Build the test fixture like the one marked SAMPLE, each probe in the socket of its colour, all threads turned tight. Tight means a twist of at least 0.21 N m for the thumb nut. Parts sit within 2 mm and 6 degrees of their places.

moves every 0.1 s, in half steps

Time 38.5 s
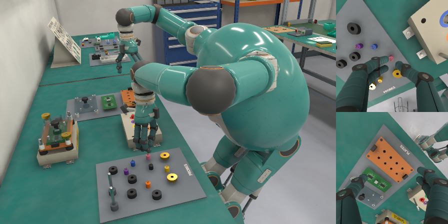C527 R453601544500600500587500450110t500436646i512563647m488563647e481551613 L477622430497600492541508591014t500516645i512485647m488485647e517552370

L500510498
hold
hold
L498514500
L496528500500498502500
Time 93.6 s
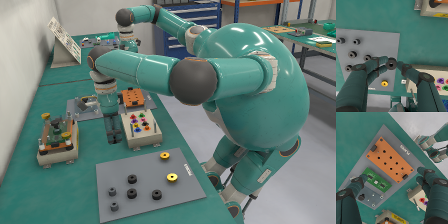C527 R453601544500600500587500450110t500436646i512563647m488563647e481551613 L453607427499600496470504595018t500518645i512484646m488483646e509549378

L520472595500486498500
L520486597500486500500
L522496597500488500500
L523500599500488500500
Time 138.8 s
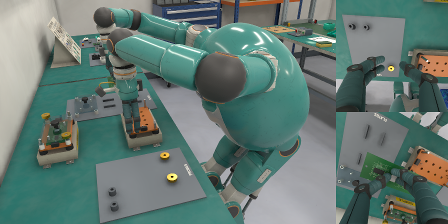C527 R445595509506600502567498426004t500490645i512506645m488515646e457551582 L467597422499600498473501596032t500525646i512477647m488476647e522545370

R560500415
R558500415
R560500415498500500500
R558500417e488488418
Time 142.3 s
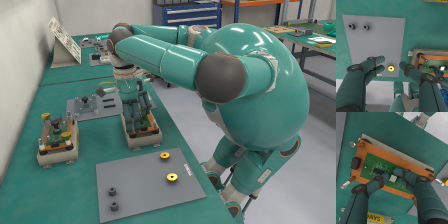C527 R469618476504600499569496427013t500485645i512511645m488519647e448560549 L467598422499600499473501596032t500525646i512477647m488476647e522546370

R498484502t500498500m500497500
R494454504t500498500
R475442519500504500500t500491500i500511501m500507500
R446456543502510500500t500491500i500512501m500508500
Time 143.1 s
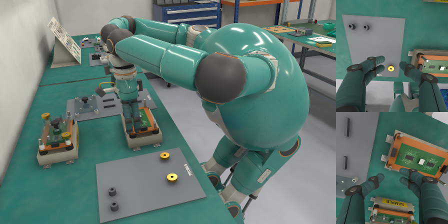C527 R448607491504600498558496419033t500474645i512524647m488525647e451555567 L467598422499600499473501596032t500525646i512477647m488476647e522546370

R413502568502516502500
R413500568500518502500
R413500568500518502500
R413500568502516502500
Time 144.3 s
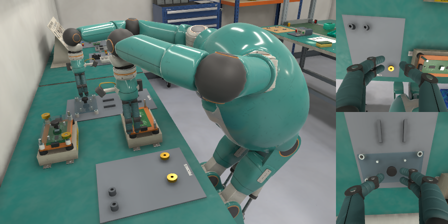C527 R401616529502600498529497404034t500474645i512525647m488525647e455561582 L467598422499600498473501596032t500525646i512477647m488476647e522546370

hold
R502500500
hold
R500510500
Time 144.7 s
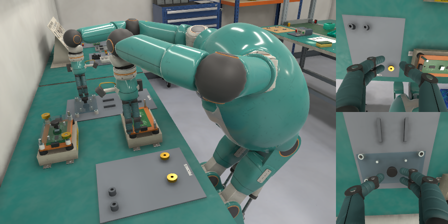C527 R401617529501600498530498404034t500474645i512525647m488525647e455561582 L467598422499600498473501596032t500525646i512477647m488476647e522545370

R500524500500502500500
R500530500
R500526500
R502518500t500504500i500495500m500495500
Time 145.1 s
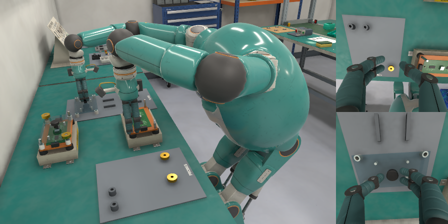C527 R401622529501600498529498404034t500474645i512525647m488525647e455564582 L467598422499600499473501596032t500525646i512477647m488476647e522545370

R500510500
Rt500504500i500495500m500495500
Rt500504500i500495500m500495500
Rt500504500i500495500m500495500
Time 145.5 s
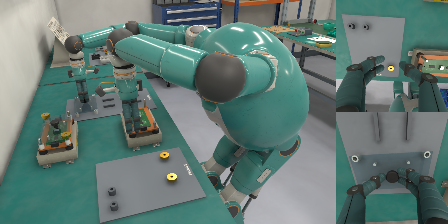C527 R401624529501600498529498404024t500479645i512519647m488519647e455564582 L467598422499600499473501596032t500525646i512477647m488476647e522545370

Rt500504500i500495500m500498500
Rt500502499i500498499m500498499
Rt500507498i500495498m500494498
Rt500512495i500491496m500490496
Rt500514495i500490496m500489496
Rt500514495i500489496m500488496
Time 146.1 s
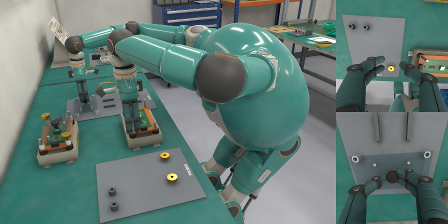C527 R401624529501600498529498404019t500481645i512517646m488518646e455565582 L467598422499600498473501596032t500525646i512477647m488476647e522545370

hold
hold
R500492500
R500484500
R500462498
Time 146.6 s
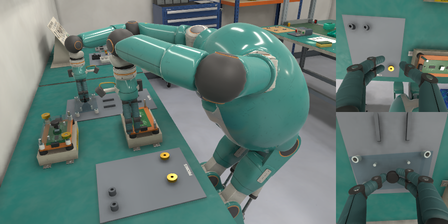C527 R401622529501600498529498404019t500481645i512516646m488517646e455564582 L467598422499600498473501596032t500525646i512477647m488476647e522545370

R502442498
R508418496
R517408487e502456492
R539422468
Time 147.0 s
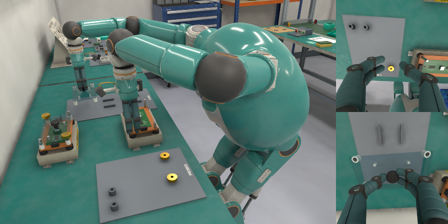C527 R403606527501600498529498404019t500481645i512516646m488517646e455557581 L467597422499600498473501596032t500525646i512477647m488476647e522545370

R562446449
R575468438
R579480434
R581490434500502498500e495488480
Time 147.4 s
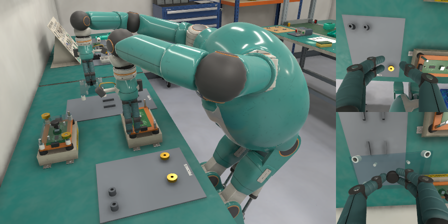C527 R418598515501600498529498404019t500481645i512516646m488517646e455553580 L467598422499600499473501596032t500525646i512477647m488476647e522545370

R581496434e495486478
R581498434
R581498432
R581500432
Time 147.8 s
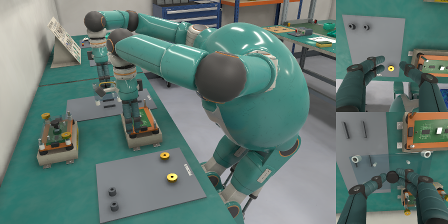C527 R436598501501600499528498404019t500481645i512516646m488517646e453551573 L467598422499600498473501596032t500525646i512477647m488476647e522545370

R581498434
R581500434500502500500
R581500434e493484438
R581502432
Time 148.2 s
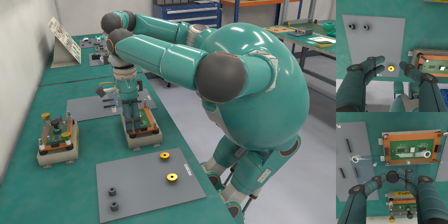C527 R454598486500600499527499404019t500481645i512516646m488517646e451549561 L467598422499600498473501596032t500525646i512477647m488476647e522546370

R577504438
R562508449
R544514464
R523510483
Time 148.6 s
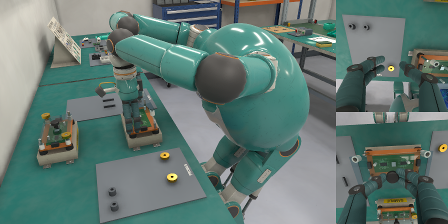C527 R467600475500600499527499404019t500481645i512516646m488517646e450549549 L468598422499600498473501596032t500525646i512477647m488476647e522546370

R506504496
hold
hold
R500502500498502500500
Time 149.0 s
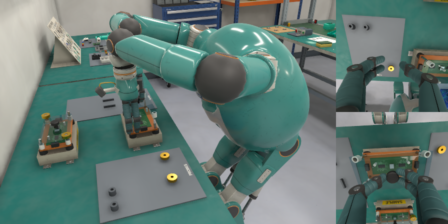C527 R468600474501600499527499404019t500481645i512516646m488517646e450549548 L467598422499600498473501596032t500525646i512477647m488476647e522546370

R500506500
R500508500498502502500
R500510500
R500510500
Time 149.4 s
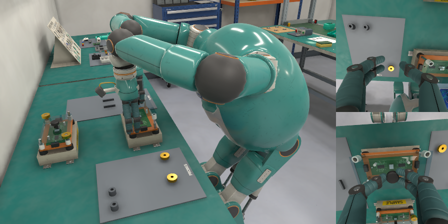C527 R468602474500600497526498403019t500481645i512516646m488517646e450550549 L467598422499600499473501596032t500525646i512477647m488476647e522546370

R500508500
R502504500
hold
hold
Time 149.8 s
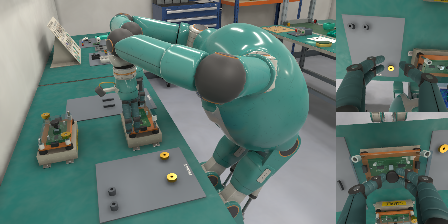C527 R468604474500600497526498403019t500481645i512516646m488517646e450551549 L467598422499600499473501596032t500525646i512477647m488476647e522546370

hold
R500508500
R500520500502502500500
R500530500
R498532500t500510496i500493498m500492497
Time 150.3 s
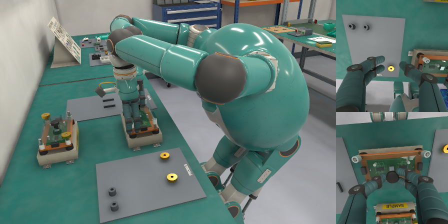C527 R468608474500600498525498403019t500481645i512516646m488517646e450553548 L467598422499600499473501596032t500525646i512477647m488476647e522546370

R500526500t500504499i500498499m500497499e498508502
R500514500t500499500i500501500m500501500
R500506500t500498500i500502500m500502500
Rt500497500i500503500m500503500
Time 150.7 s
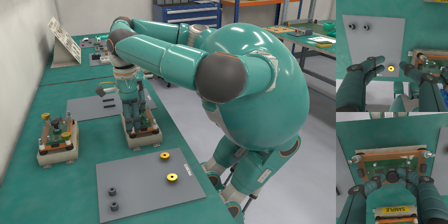C527 R468611474500600498525498403022t500479645i512518646m488519647e449554548 L467598422499600499473501596032t500525646i512477647m488476647e522546370

Rt500496500i500504500m500504500
Rt500495500i500506500m500505500
Rt500497500
hold
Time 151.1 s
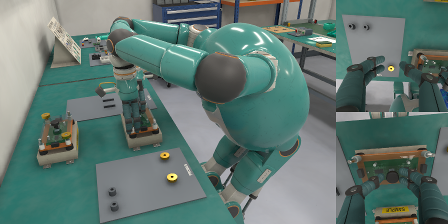C527 R468611474500600498525498403032t500474645i512523646m488524647e449554548 L467598422499600498473501596032t500525646i512477647m488476647e522546370

R500480502 L512510503t500502500i500498500m500499500
R500450506 L531528511
R499430526 L551546516
R496424552 L563558519
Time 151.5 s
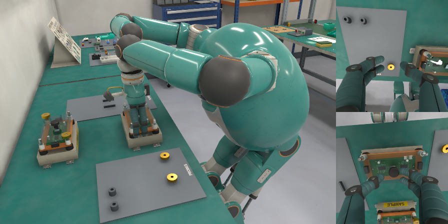C527 R468602477500600498525498403033t500474645i512525647m488525647e450550551 L473603424498600498473501596035t500527646i512475647m488475647e524547368

R494442578 L567566521
R490472597502498500500e516486597 L565570521
R489492607e525492609 L553564518502500498500
R491498611 L535554512
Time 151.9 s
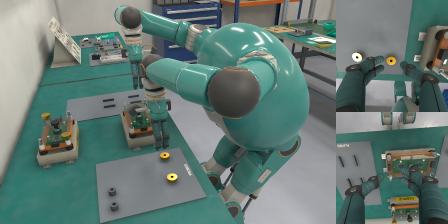C527 R466594497499600498526499403033t500474645i512525647m488525647e454546571 L487618428498600499473501596035t500527646i512475647m488475647e527552365

R491500611502498500500 L518536505
R491500609504498500500 L506514502
R491500609 L502502500
R491502607
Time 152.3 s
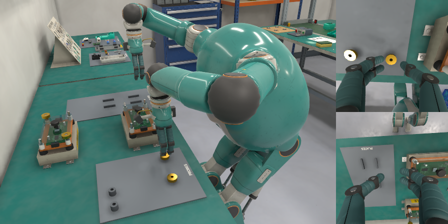C527 R464594521499600499526499404033t500474645i512525646m488525647e466547595 L489623429499600499473500596035t500527646i512475647m488475647e527554365

R492506594
R493512574
R496510546504500500500
R499504518
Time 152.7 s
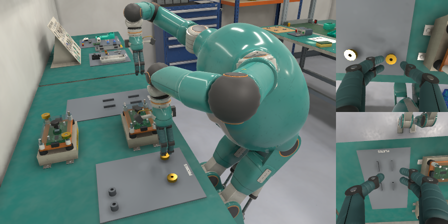C527 R463596537500600500527500404033t500474645i512525646m488525647e479548610 L489623429499600499473500596035t500527646i512475647m488475647e527554365

hold
hold
L500502500
L500516500e496502502
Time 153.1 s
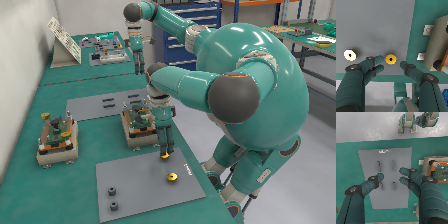C527 R463596537500600501527501404033t500474645i512525646m488525647e479548610 L489623429499600499473500596035t500527646i512475647m488475647e527554365

L500530498e494508502
L500532498e494510502
Re502496500 L500526500t500495500i500505500m500506500
L500514502t500494500
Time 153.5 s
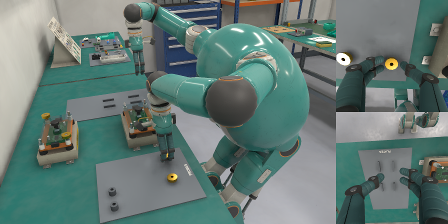C527 R463596537500600501526501404033t500474645i512525646m488525647e479548610 L489629429499600499473501596033t500526646i512476647m488476647e526555365

L500506500498500500500t500494500i500505500m500507500
R500502500 Lt500494500i500505500m500507500
Lt500499499i500505500m500502499
Lt500499499i500505500
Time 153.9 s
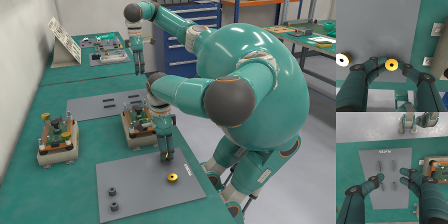C527 R463596537500600501526501404033t500474645i512525646m488525647e479547610 L489630429499600498473501596023t500521646i512482647m488481648e525556365

Li500506500
Lt500495499i500501499m500504499
Lt500491497i500503498m500507498
L500484500t500490497i500504498m500508498
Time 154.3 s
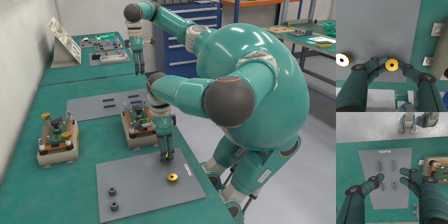C527 R463596537500600501526501404033t500474645i512525646m488525647e479547610 L489630429499600498473501596022t500521646i512483647m488481647e525556365

L498458502t500492497
L492432510i500505498
L483416525t500492498i500506498
L474418541t500491497m500509497
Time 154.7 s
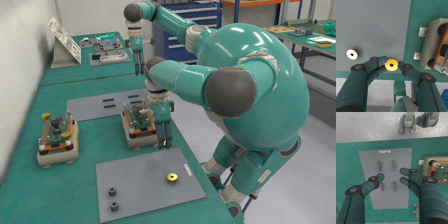C527 R463596537500600501526501404033t500474645i512525646m488525647e479547610 L488619430498600498473501596021t500520645i512483646m488481647e525550367

L465428558t500490497i500507498m500510497
L457448570
L450466578e423480562
L448482582e425482570
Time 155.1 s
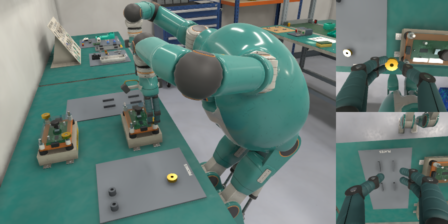C527 R463596537500600501526501404033t500474645i512525646m488525647e479547610 L479604446499600498473501596020t500520645i512484646m488482647e510545378

L446492587
L446498587
L446498587
L446500585502500502500
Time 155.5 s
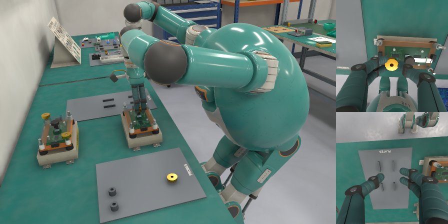C527 R463596537500600501526501404033t500474645i512525646m488525647e479547610 L467603465499600498473502596020t500520646i512484646m488482647e495545396

L446500587
L446502587e460502586
L448504586e466498592
L453508574
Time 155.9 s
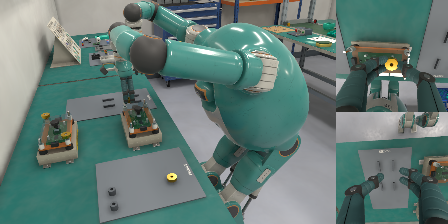C527 R463596537500600501526501404033t500474645i512525646m488525647e479547610 L456604485499600499473501596020t500520646i512484646m488482647e485545415

L466514554
L479514531
L493508512
hold
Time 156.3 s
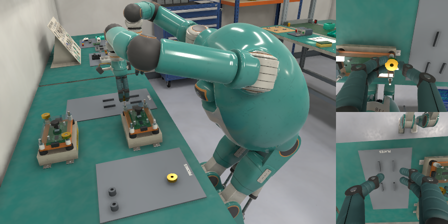C527 R463596537500600501526501404033t500474645i512525646m488525647e479547610 L451606493499600499473501596020t500520646i512484646m488482647e483547424

hold
hold
L500504498
L500510498
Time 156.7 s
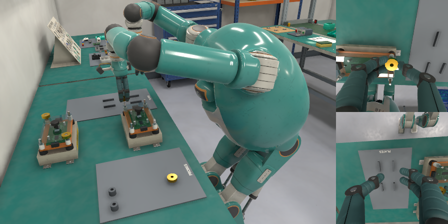C527 R463596537500600501526501404033t500474645i512525646m488525647e479547610 L451607492499600499473501596020t500520646i512484646m488482647e483547424

L500510498
L500510498
L500508500
L500508500
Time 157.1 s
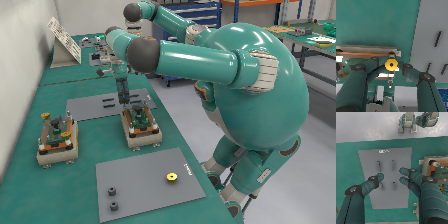C527 R463596537500600501526501404033t500474645i512525646m488525647e479547610 L451609492499600499473501596020t500520646i512484646m488482647e483549423

hold
hold
L500500500
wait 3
L500502500
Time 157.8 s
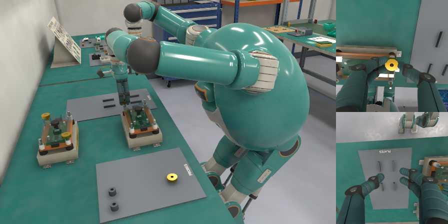C527 R463596537500600501526501404033t500474645i512525646m488525647e479547610 L451609492499600499473501596020t500520646i512484646m488482647e482549423

L500506500t500492497i500505498m500507498
L500508500498502500500t500497499i500502499m500502499
L500506500t500501500i500499500m500499500
L500502500498500502500t500502500i500497500m500498500
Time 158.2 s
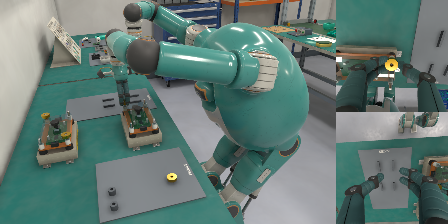C527 R463596537500600501526501404033t500474645i512525646m488525647e479547610 L451611492499600498474501597022t500521646i512483646m488481647e482549424

Lt500503500i500496500m500497500
Lt500504500i500495500m500496500
Lt500505500i500493500m500494500
Rt500499500i500501500m500501500 Lt500503500m500496500
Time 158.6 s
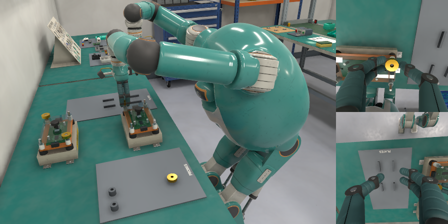C527 R463596537500600501526501404033t500474645i512525646m488525647e479547610 L451611492498600498474502596031t500525646i512478646m488477647e482549424

R500500500500472500500 L502482498
R498500500500430500500 L504454492500498500500
R498500500500404500500 L513450475500488500500
R500500498500396500500 L526470451500474500500
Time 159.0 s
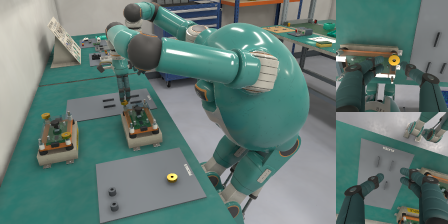C527 R463596537500600501565501424035t500473646i512526647m488526647e479548610 L452604490498600498470502595035t500527646i512475646m488475647e484545421

R500500498500396500500 L533488432500464498500
R500500498500396500500e500500498 L537496426502462498500
R498500498500396500500 L537500426500464500500
R500500498500394500500 L537500428500464500500
